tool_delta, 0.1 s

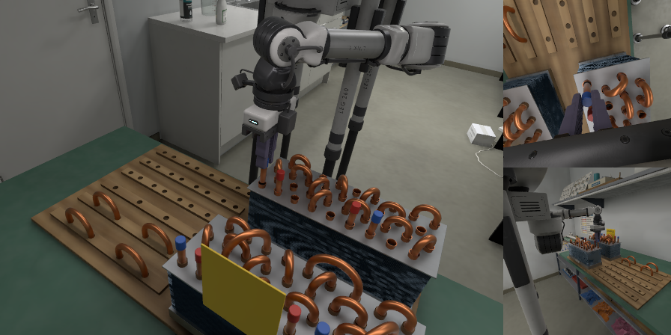R 52 364 521, 0 100 0, 55 0 84, 14. Base. Camera 596, 4 59 80, 100 -7 0

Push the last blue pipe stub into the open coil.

R500500510500500500486 B500500500
